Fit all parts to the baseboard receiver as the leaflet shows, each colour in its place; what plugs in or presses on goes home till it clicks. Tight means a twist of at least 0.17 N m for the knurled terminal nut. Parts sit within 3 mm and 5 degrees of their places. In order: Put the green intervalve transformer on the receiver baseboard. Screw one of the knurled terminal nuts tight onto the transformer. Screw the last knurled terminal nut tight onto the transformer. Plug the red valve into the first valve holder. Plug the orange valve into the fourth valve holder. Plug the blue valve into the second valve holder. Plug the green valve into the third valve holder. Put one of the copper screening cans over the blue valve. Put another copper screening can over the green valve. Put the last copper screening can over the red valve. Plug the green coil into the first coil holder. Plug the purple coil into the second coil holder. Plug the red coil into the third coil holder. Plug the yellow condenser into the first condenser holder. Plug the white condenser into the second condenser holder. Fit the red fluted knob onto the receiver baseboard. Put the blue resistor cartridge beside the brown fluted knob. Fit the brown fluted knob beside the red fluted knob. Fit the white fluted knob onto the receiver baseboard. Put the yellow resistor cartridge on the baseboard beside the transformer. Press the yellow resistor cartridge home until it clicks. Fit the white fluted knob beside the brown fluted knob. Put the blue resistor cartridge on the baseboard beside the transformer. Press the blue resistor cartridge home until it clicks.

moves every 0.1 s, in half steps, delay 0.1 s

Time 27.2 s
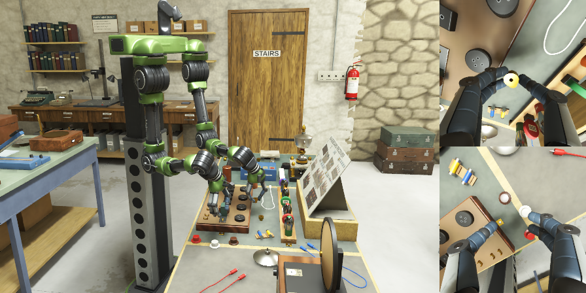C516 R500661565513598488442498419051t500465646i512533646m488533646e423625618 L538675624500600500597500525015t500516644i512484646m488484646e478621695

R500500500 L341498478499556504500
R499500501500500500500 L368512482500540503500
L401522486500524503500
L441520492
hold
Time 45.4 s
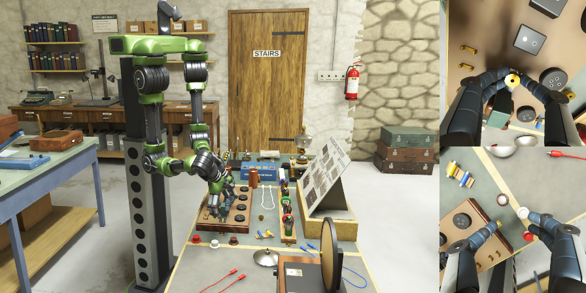C516 R500662563513598488442498419051t500465646i512533646m488533646e424625617 L505682620500600500599500516015t500518644i512487645m488485647e468623702

L499498501500596500500t500469482i500527486m500530484
L497496500499606499500
L497498500499608499500
L496496499499608499500i500524487
L496496499499602499500
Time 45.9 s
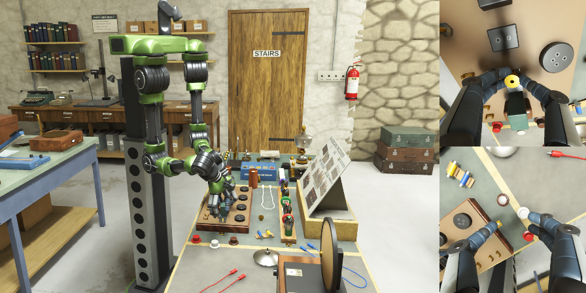C516 R500662564513598488442498419051t500465646i512533646m488533646e424625617 L505683620499600501589501454012t500517643i512489645m488485646e466624711

L496496499499574499500
L496496499496542499500
L496496499497518500500
hold
hold
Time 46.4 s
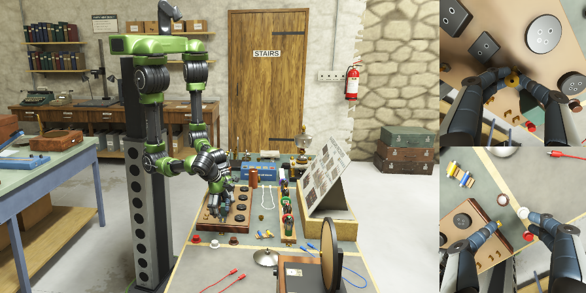C516 R500662563513598488442498419051t500465646i512533646m488533646e424625617 L505682620500600500559500419013t500517643i512488645m488486646e465625716

hold
L496496501t500483493i500514494m500516494
Lt500501500i500501500m500501500
L496496501500498500500t500502500i500499500m500499500
L497498503500488500500t500502500i500498500m500497500
L497500503500460500500t500502500i500497500m500497500
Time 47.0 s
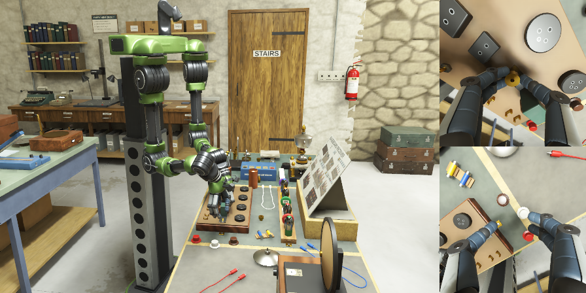C516 R500662563513598488442498419051t500465646i512533646m488533646e424625617 L505682620500600500558500418017t500519643i512486646m488484647e465625716

L499500501500426500500
L499500501500394500500
L500500503501376499500t500504502i500502501m500504500
L501498501500370497500i500503501m500505500
L501498501500376497500m500505500
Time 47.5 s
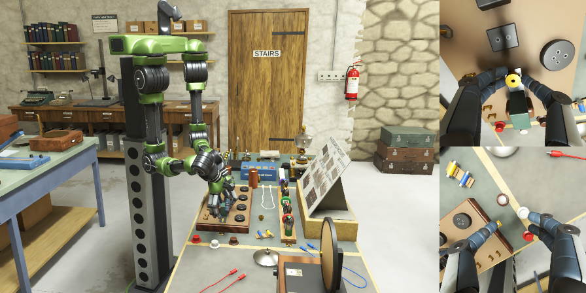C516 R500662563513598488441498419051t500465646i512533646m488533646e424625617 L504682620499600500590501457022t500522644i512484646m488482647e466624711

L500496500500406497500t500494498i500504498m500505498
L501496501500440497500t500478491i500514493m500517492
L501496501500472500500t500466482i500524487m500527486
L501498501500494500500t500468482i500526486m500529484
L500496500500522500500i500526486m500531484
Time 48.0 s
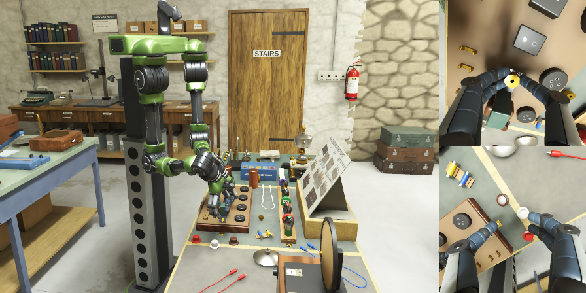C516 R500662563513598488442498419051t500465646i512533646m488533646e424625617 L505683620500600500598499518014t500517642i512488645m488485646e468623701

L500496500500552500500
L500496500500580500500
L499496499500596500500
L499496499499606499500
L499496499499610499500
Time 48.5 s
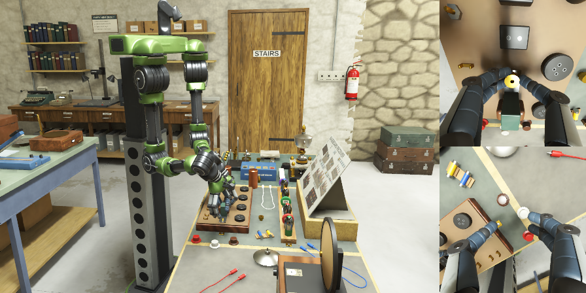C516 R500662564513598488442498419051t500465646i512533646m488533646e424625617 L505683620500600501597501475013t500517642i512488645m488486646e467624707

L497496500499610499500
L497496497497604500500
L499498501499574499500
Li500528485m500527485
L501498504499516499500i500531484m500524486
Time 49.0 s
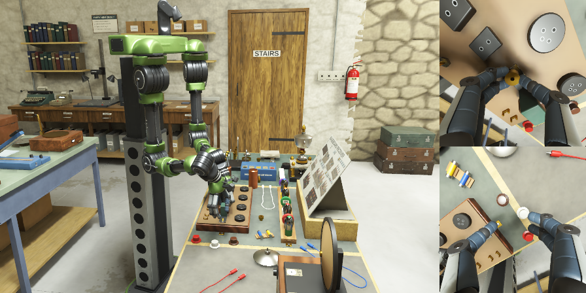C516 R500662563513598488441498419051t500465646i512533646m488533646e424625617 L504682619500600501563501422013t500517642i512485645m488489646e466625715

hold
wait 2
Lt500484493i500517493m500512494
L503500506t500501500i500501500m500501500
L503498506t500501500i500499500m500499500
L503492506t500503500i500498500m500498500
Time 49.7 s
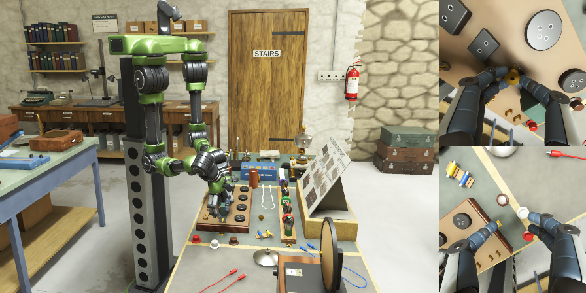C516 R500662563513598488442498419051t500465646i512533646m488533646e424625617 L504682619500600500558500418015t500518643i512484646m488488646e466625715

L504470504500498500500
L513444501500490500500t500499500i500501500m500502499
L535432496500464500500t500506501i500493500m500492499
L564438490500434500500t500506502i500492500m500489499
L585458485500406500500m500489500
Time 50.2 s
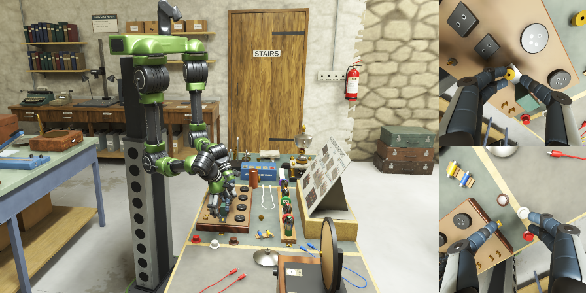C516 R500662564513598488442498419051t500465646i512533646m488533646e424625617 L508674619500600500566500425023t500522643i512480646m488483646e466624714

L596474483500390500500t500503502
L597490481500382500500
L597502481500380500500
L596512483501378499500
L595524484501378499500
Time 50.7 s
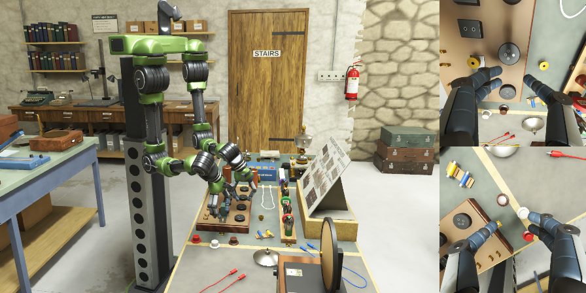C516 R500662563513598488442498419051t500465646i512533646m488533646e424625617 L527671615499600500600501493035t500527645i512475646m488475646e474622697

L592542484500382497500
L586558484500390497500
L566568490500418497500
L544566496501448499500
L520548500
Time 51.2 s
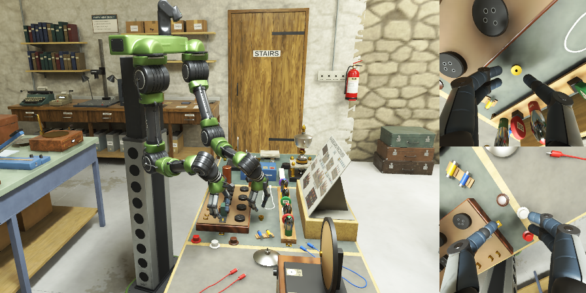C516 R500662563513598488442498419051t500465646i512533646m488533646e424625617 L545681611500600500578500563035t500527646i512474646m488474646e488611676

L506526503
L500508503499498499500
hold
hold
hold
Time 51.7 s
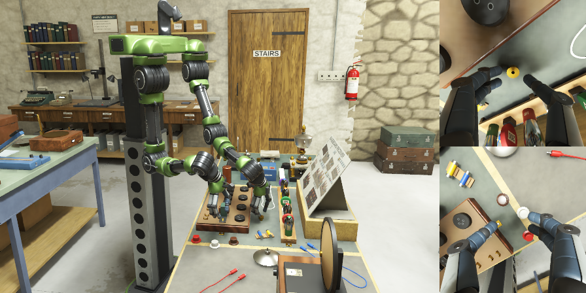C516 R500662563513598488442498419051t500465646i512533646m488533646e424625617 L546686611500600500573500568035t500527646i512474646m488474646e492607671

R480494475500510500500 L500514503
R457486446500522500500 L501528504t500496500i500503501m500503501
R425478414500538500500 L500538506t500497499i500501500m500501500
R402472397500546500500 L500536503t500492498i500505499m500505499
R381470393500552500500 L499526504t500494500i500506500m500506500
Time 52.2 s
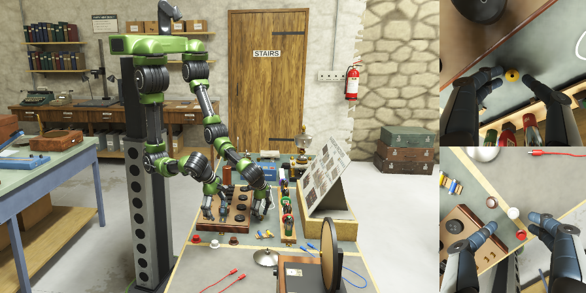C516 R493660554512598486431498427051t500465646i512533646m488533646e424625617 L547691612500600500573500568031t500524645i512476646m488476647e492606670

R374470397499552501500 Lt500497500i500502500m500502500
R384474419499546501500 L499504501t500496499i500504499m500505499
R404478441499538501500 Lt500488496i500510497m500510497
R439486465 Lt500484494i500513496m500513496
R469492483497512503500 L500494503t500487495
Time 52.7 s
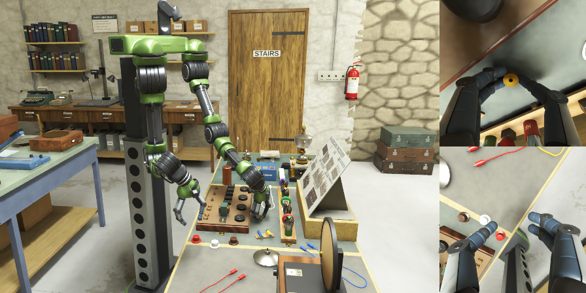C516 R470655536507598484412499453051t500465646i512533646m488533646e425625616 L547693612500600500573500568017t500516644i512482645m488482645e493605669

L500476503t500488495i500511497m500512496
R496498501499502501500 L496450501500504500500t500488495
L484412496500516500500
L467382490500532500500
L442368479499548501500
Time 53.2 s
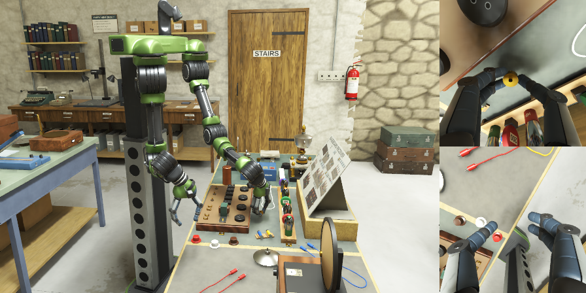C516 R467654534506598483410498456051t500465646i512533646m488533646e425625616 L546684611500600500576500565015t500516644i512483646m488483645e491608672

L416374468499558501500
L389396452500566503500
L371424443500568503500
L357460437500570503500
L354494437500568503500
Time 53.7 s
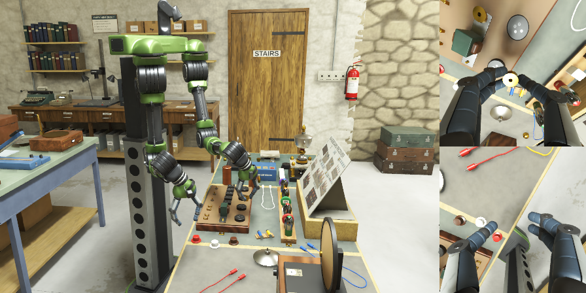C516 R467654535506598483410498456051t500465646i512533646m488533646e425625616 L526663602499600500596501527015t500516644i512483646m488483645e481614678

L365534443500562503500
L384564450499552501500
L418580466499536501500
R500498503 L450576482
L477552494499508501500
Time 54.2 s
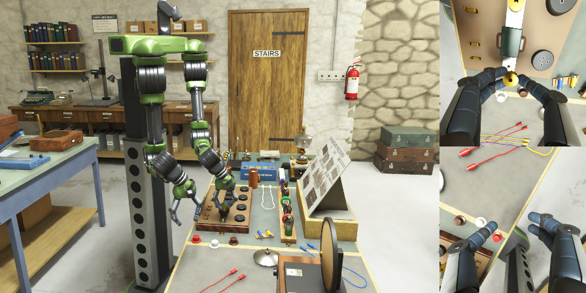C516 R467654535506598483410498456051t500465646i512533646m488533646e425625616 L502672591498600501599502489015t500516644i512483646m488483645e472615678

hold
hold
hold
hold
hold
hold
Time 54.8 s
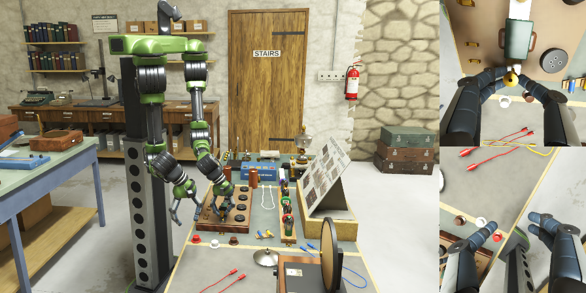C516 R467654535506598483410498456051t500465646i512533646m488533646e425625616 L501677591498600500599502487015t500516644i512483646m488483645e471615678

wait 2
L503508503501500501500i500512496
L506518503503500503500
L506524503
L504526501
hold
L500510503
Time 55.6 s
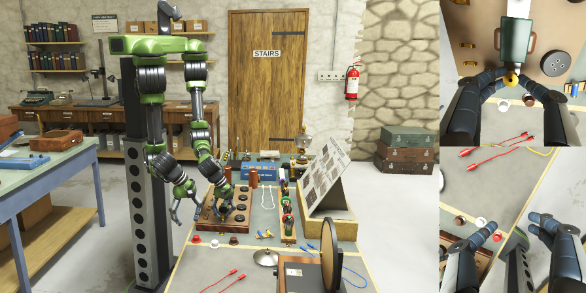C516 R467654534506598483410498456051t500465646i512533646m488533646e425625616 L502680591496600502599504488015t500516644i512483646m488483645e471615677

hold
hold
L497496503t500491497i500509497m500508498
L493492504497500500500t500497499i500503499m500503499
L490490504497500503500t500501500i500499500m500499500
L490490504499500507500t500502500i500498500m500498500
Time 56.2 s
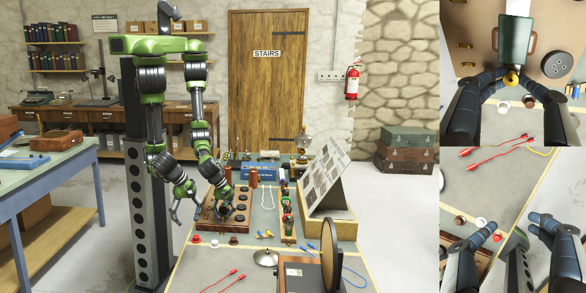C516 R467654534506598483410498456051t500465646i512533646m488533646e425625616 L502681591496600502599504488016t500517644i512483646m488483646e471615677

L490492504500500511500t500502499i500496500m500496500
L487492501500500511500t500502499i500495500m500495500
L475494492t500511500i500487501m500487501
L459494482t500513500i500487501m500488501
L449496478t500512500m500490501
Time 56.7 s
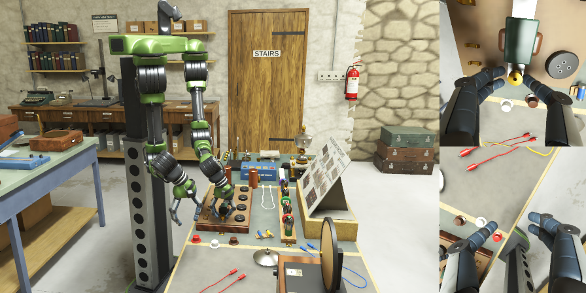C516 R467654535506598483410498456051t500465646i512533646m488533646e425625616 L499680591491600501599510488031t500526645i512478646m488478646e472615677

L446498483t500508500
L448500502501500501500
L452500523t500499500
L468500544t500496500m500499500
L489502559t500493500
